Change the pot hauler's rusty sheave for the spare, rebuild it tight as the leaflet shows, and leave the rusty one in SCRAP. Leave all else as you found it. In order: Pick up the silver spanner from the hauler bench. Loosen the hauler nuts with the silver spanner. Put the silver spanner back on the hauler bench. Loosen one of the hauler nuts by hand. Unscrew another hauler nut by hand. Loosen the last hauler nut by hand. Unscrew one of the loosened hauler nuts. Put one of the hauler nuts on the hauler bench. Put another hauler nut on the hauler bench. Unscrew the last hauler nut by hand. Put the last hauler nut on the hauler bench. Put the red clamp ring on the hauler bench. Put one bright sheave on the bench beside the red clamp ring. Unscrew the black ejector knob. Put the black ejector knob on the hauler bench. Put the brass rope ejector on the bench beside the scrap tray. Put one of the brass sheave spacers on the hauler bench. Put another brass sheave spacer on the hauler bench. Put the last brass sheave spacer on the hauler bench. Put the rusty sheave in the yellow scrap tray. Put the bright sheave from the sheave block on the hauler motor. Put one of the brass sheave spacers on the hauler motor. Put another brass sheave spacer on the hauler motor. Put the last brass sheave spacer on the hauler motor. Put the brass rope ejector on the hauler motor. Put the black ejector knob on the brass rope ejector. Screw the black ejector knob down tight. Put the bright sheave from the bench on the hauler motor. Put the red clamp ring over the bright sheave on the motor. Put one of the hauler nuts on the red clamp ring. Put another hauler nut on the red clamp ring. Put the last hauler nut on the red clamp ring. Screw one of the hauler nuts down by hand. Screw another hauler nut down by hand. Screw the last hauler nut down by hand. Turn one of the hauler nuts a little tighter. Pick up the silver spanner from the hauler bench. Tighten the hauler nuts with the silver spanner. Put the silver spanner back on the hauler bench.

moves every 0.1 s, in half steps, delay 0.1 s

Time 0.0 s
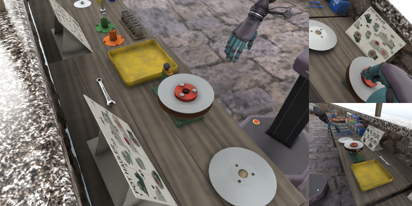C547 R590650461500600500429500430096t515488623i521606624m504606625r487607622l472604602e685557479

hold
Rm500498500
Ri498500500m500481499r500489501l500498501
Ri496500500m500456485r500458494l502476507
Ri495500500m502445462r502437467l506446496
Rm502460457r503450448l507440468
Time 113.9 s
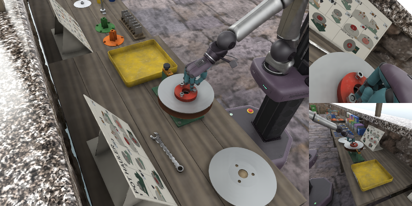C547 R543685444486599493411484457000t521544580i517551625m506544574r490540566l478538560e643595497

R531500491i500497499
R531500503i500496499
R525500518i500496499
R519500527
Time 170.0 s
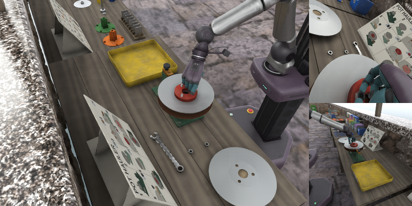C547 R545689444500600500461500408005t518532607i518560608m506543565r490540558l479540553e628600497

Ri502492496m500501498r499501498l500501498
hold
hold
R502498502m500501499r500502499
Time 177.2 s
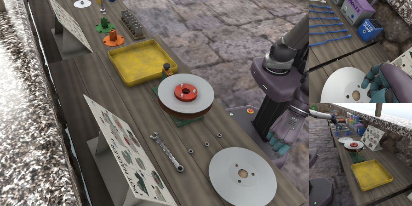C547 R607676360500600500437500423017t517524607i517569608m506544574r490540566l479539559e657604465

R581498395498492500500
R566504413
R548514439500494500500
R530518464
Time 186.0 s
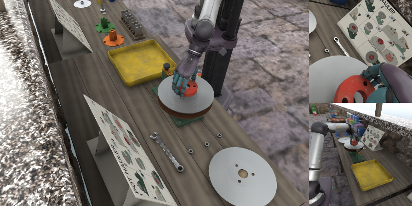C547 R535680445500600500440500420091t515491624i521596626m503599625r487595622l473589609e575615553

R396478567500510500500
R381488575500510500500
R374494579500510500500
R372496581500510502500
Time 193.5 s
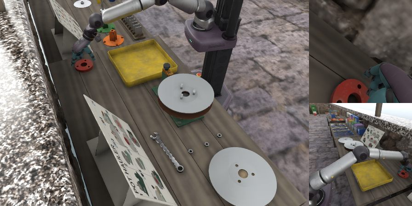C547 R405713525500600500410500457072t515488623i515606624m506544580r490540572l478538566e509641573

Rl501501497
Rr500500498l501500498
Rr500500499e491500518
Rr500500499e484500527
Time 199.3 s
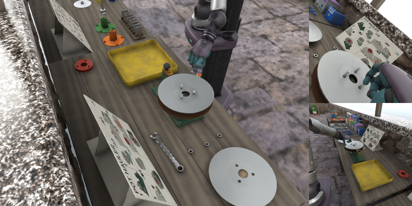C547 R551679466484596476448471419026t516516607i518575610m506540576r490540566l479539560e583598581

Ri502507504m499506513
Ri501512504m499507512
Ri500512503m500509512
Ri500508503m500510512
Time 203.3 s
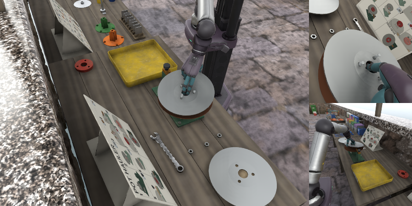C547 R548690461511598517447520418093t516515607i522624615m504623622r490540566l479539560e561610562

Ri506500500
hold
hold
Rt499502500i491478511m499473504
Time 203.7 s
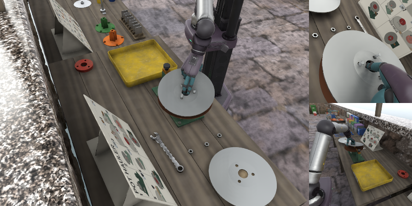C547 R548690461513597520447524418094t517516607i524626614m504623621r490540566l479539560e560610561

Rt499504499i491473512m500430483r500500498l500500499
R503500504m502426451l500500498
Ri500481508r500500497l500500497
Ri501481508
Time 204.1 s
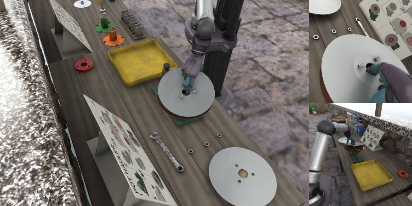C547 R548690460513597520449524417078t518511609i514617618m504592616r490540564l478539558e560611561

Rt498510497i502480508r500501498l501500498
Rt498511497i502479509r500501498
Rt497512497i502478509r500501498l500501498
Ri502476509r500501498
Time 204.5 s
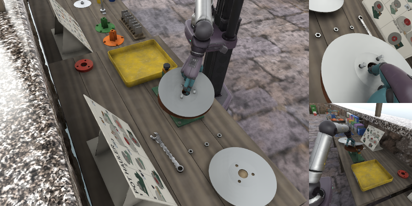C547 R548691460515596522450527417077t519511610i513617618m504589609r490541562l479540556e559611560

hold
R504490511499506504500
hold
hold
R502488514490506502500
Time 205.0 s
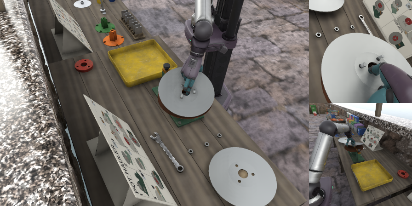C547 R548691460516596523451528418077t519510610i512617618m504589608r490542560l478540554e559612560

R500486514482506499500
R501484516471506495500
R499478516462504492500
R499470516460504493500
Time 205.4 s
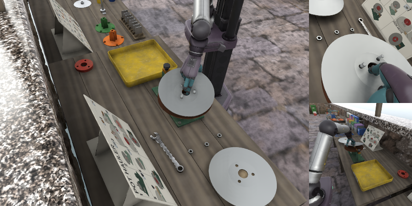C547 R548691460520597516451524416077t520510610i512617618m504589608r490541560l478540554e558610562

R499460516461506497500
R500440514466506502500
R496422515469506507500
R482414525475508510500
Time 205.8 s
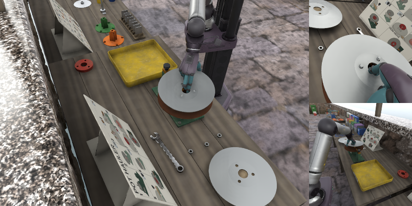C547 R548688460526597502453515413077t520511610i512617618m503589608r490541560l478540554e555606570

R458416538480510514500
R427428557
R399456562484512511500t495514496i505480508r500500499l501500499
R387478562t493513496i506484507
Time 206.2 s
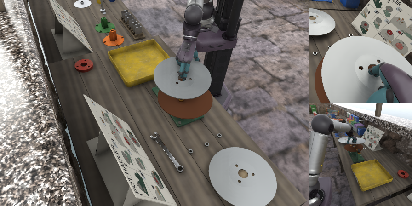C547 R542679466523597496450509414077t522508610i510614619m502586608r490541559l478540554e556602577

R382482567t492512496i506485507r500500501l500500501
R381478573491504508500
R383484575491504508500
R381486575491504508500
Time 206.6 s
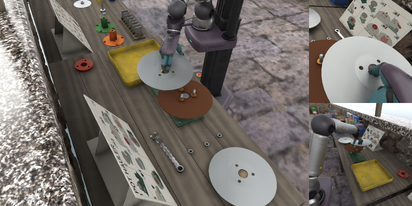C547 R521678478522597494447507415077t522508610i510615619m502586608r490541559l478540555e552600586

R383488575491504508500i507484507r500500502
R383490575
R383488575
R383488575495502505500
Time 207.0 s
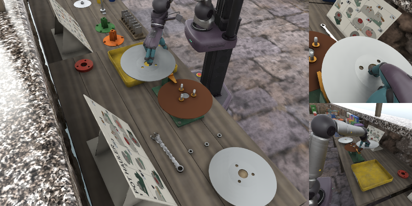C547 R505678488521597492446505416076t522508610i510614619m502586608r490540560l478540555e548600591

R381488575
R381490575495504505500
R383488575
R383488575
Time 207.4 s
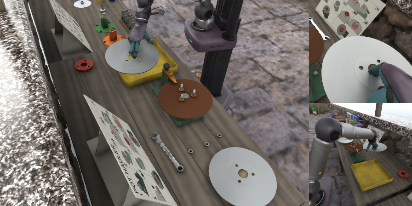C547 R487678499521598492445505417076t522508610i510613619m502586608r490540560l478540555e542602596

R383488575
R383490575495502505500
R383490575495504507500
R383490575
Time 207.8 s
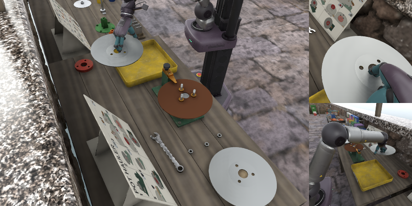C547 R469678511521598492444505418076t522508610i510613619m502586608r490540560l478540555e534605599

R383488575
R381488575493502505500
R381488577493504505500
R381488577
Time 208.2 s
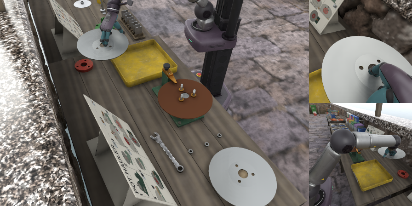C547 R451678522520598492442505418076t522508610i510613619m502586608r490540560l478540555e526610602

R381488575495504505500
R381492575
R385500573497502505500
R396524567502504500500
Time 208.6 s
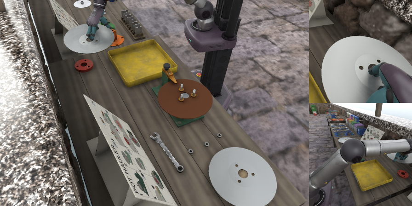C547 R433678534520597491441505419076t522508610i510613619m502586608r490540560l478540555e516618604

R412550556508504497500
R439580537513504492500
R465598520516502489500
R489602508516502487500
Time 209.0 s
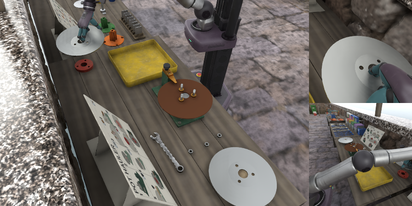C547 R420688542525597497440513421076t522508610i510614619m502586608r490540560l478540555e505632602

R503596504514502489500
R505580503509500494500
R500564502
R494550501
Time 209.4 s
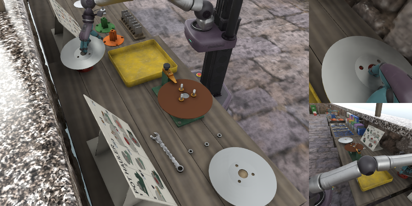C547 R420705543534594506441526423076t522508610i510614619m502586608r490540560l478540555e499644596

R492538499
R494522499
R496508499
hold
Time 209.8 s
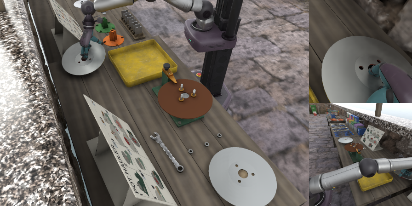C547 R419712543534594507442527423076t522508610i510614619m502586608r490540560l478540555e498647596

hold
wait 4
R498486500
hold
R498486500
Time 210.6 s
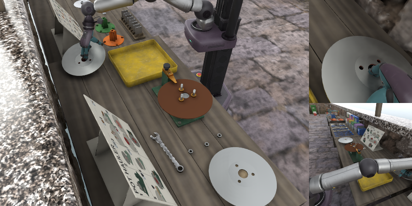C547 R419712543534594507442527423076t522508610i510614619m502586608r490540560l478540555e498647596

hold
R498488502
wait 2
Rt494508498i500505497m502474489l501499501
Rt495507498i501504498m500505502
Ri503505498m501505502
Ri506506497m503507502
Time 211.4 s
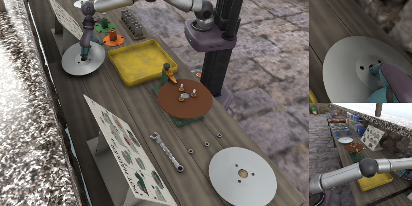C547 R419712543534594507442527423079t523509610i510618617m501588610r490541561l479540556e498647596

Ri506503499m504508500
Rt499502500i506498502m504508500
Rt500501500i506497503m504508500
Rt499501500i506497503m505508499
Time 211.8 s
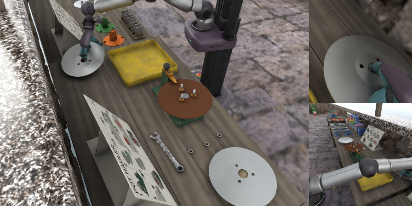C547 R419711543534594507441526423086t518514609i517623615m503607613r490541562l479539556e498647596

hold
Ri498497502m496498503
Ri495497501
Ri494498500m495497503
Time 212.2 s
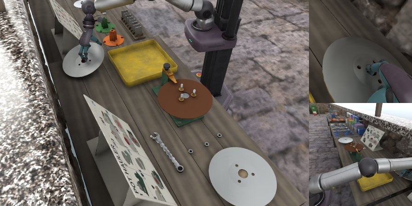C547 R419711543531595505441523423087t517514609i518620617m504612614r490541562l479539556e498646597

Ri495503497m495497503
Ri499504498
Ri503504498m498500502
Ri505502500m504507499
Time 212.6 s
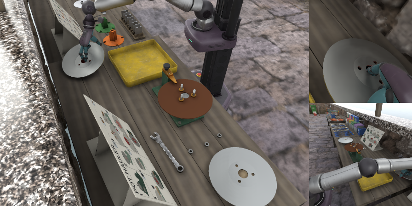C547 R419711543531595504441523423086t516514609i513621616m499611617r490541562l479539556e498646597

R502498502501502506500i503499501m505509498
R504504499498502514500i503496503m505509497
R504510497496502525500i503500501m501505499
R506514497494504536500i503502499m499502501e521444525
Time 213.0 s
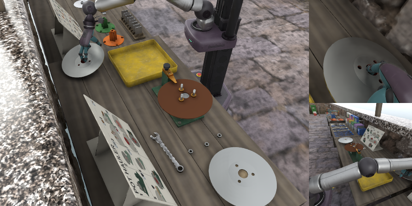C547 R418711543529596504440522423090t517515609i517621617m504620616r490541562l479539556e499644598

R505518495493504542500i502504498e523442528
R505528495495504541500i499504498m499501501e525448530
R506528497488504539500i498500500m499502500
R506524499483502533500i498497502
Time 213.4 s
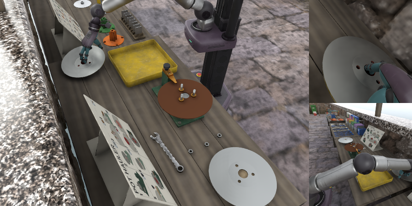C547 R418715542510600501436507424094t517514609i520624615m503622617r490541562l479539556e504634603

Ri499498501
Ri499498501
hold
hold
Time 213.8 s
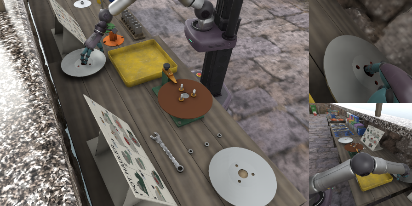C547 R418718541495600493435492424093t517514609i517620617m502624616r490541562l479539556e505631609

hold
R502498502500500500500
hold
hold
hold
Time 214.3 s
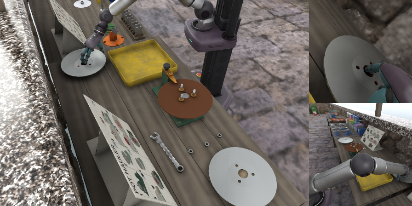C547 R418719541495600493435491424093t517514609i517620617m502624616r490541562l479539556e505631610

hold
R500496502498500500500
R500496500491500508500
R500498500481498518500
R503498504477498520500
R506498509479498520500
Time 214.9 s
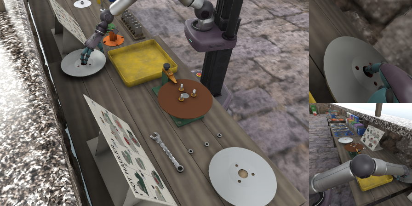C547 R418719541491599489436486425093t517514609i517620617m502624616r490541562l479539556e504632613

R511496516484500513500
R518498523
R523492527494500503500
R525484526i501500500m500500501
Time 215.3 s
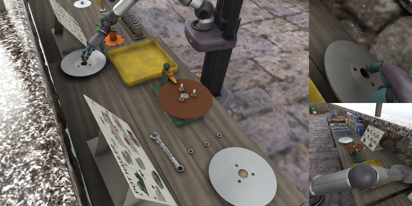C547 R419719542483596479438473426092t517515609i517620617m502624616r490541562l479539556e504634624

R520466523i503500500m501497503
R517450517i504500500m501497503
R510438510m501497503
R505436507i502499501m501498503
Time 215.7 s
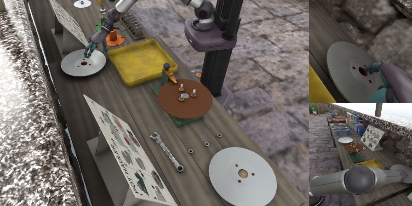C547 R422715546482596478438472427091t517515609i520620617m503622619r490541562l479539556e507631628

R503450504
R502470502i501500500m500500501
Rm500502500
Rm500502500
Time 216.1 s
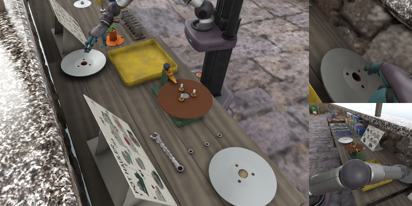C547 R422707547482596478438472427090t517515609i522619618m504620622r490541562l479539556e510626628

Rm500502500
hold
Rm500501500
Ri500499501
hold
R502500500i501500500
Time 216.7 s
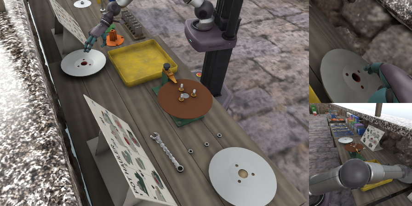C547 R422706547482596478438472427091t517515609i522619618m504624622r490541562l479539556e510626628

hold
Ri500502499
R502500502
hold
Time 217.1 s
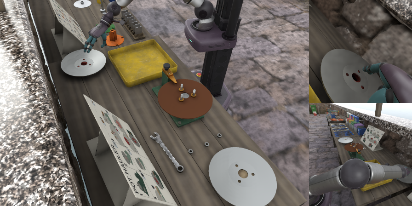C547 R422707546482596478438472427091t517515609i523620618m504624622r490541562l479539556e510626628

hold
R502476502
R502452500500502500500i500499500
R502418500504508497500
R502396500507516493500
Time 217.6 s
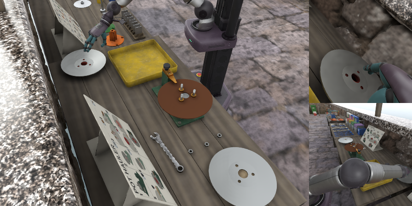C547 R422704547482596478438472427092t517515609i522620617m504624622r490541562l479539556e511625628

R502376498510522488500i500499501
R506366501512526486500i500498501
R519366515514530485500i500500501
R540380534515532483500i500501499
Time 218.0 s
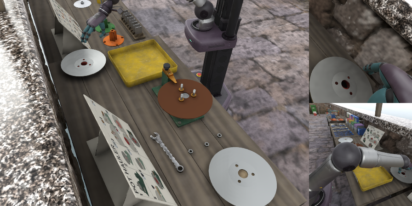C547 R422688546486598484430478432091t517515609i522619618m504623622r490541562l479539556e520614617

R565410558515534483500i500501500
R584444575513532483500
R591474582514528485500i501500500
R589492578512524486500
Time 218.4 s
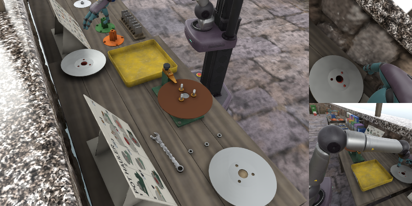C547 R430672553492599493418490444091t517515609i522620618m504623622r490541562l479539556e534604610

R569506561510520488500i500502499
R548516541507516491500
R526516522
Ri500501500
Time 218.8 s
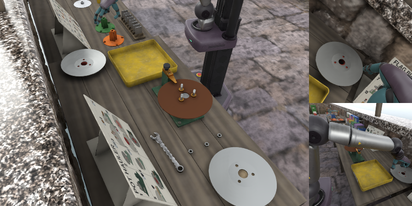C547 R443672564499600499411499455092t517515609i523620617m504623622r490541562l479539556e547598610

R505504505
hold
hold
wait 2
B498504500
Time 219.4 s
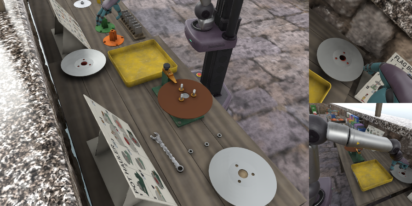C547 R444674565500600500410500456092t517515609i523620617m504623622r490541562l479539556e547598610

B495510500
B491518500
B487526500
B484533500
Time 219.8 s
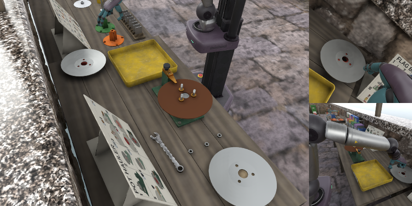C547 R447674561500600500410500456092t517515609i523620617m504623622r490541562l479539556e550598607

B481540500
B478546500
B475551500
B472556500
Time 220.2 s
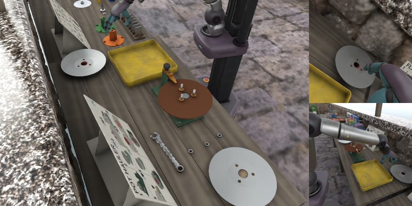C547 R459674546500600500410500456092t517515609i523620617m504623622r490541562l479539556e561598594

B471560500
B469564499
B468566499
B467567500
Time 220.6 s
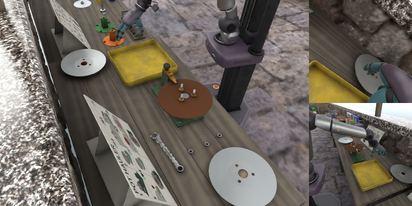C547 R476674525500600500410500456092t517515609i523620617m504623622r490541562l479539556e577598573

B467568500
B467568500
B467567500
B468564500
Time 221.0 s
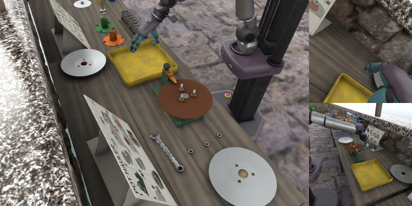C547 R496674501500600500410500456092t517515609i523620617m504623622r490541562l479539556e597598549

B470562500
B472558500
B474554500
B476548500
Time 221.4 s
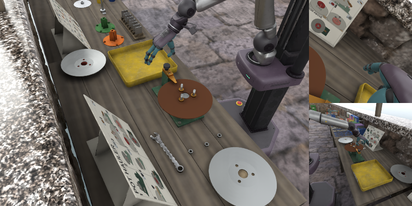C547 R515674476500600500410500456092t517515609i523620617m504623622r490541562l479539556e618598522

B479543500
B482536500
B486530499
B490522500
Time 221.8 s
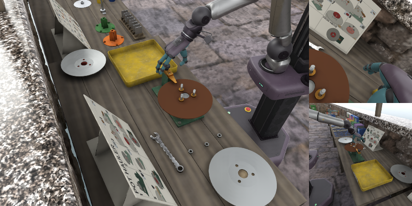C547 R525674464499600500410500456092t517515609i523620617m504623622r490541562l479539556e627598511

B493515500
hold
hold
hold
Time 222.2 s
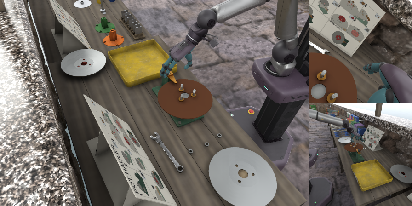C547 R529674460499600500410500456092t517515609i523620617m504623622r490541562l479539556e632598505

hold
hold
hold
hold
